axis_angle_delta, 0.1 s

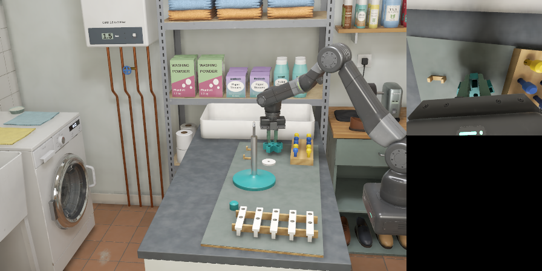R 538 -359 46, 0 0 -100, -99 -10 0, 18. Base. Camera 544 1570 819, 15 -92 -36, -99 -14 -4

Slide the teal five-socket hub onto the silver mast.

position: 0.6 2.0 4.3; rotation: 0.11 0.09 0.99 0.8; gripper: 0.0
base: 0.0 0.0 0.0
